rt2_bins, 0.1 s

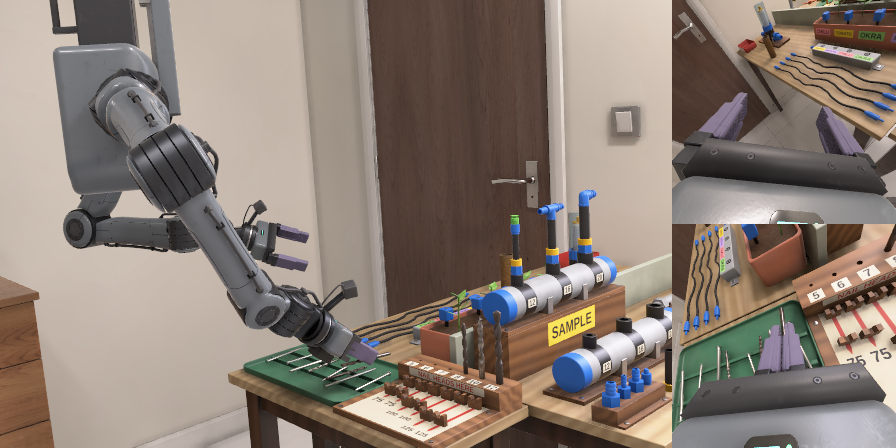R 415 -300 845, 71 39 -58, 35 -92 -19, 5. L 375 181 957, 94 -1 -35, -19 -85 -50, 94. Base. Camera 143 -1583 1294, 18 97 -15, 98 -19 -7

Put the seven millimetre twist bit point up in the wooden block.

0 132 123 133 145 142 108 254 128 128 128 128 128 128 0 128 128 128
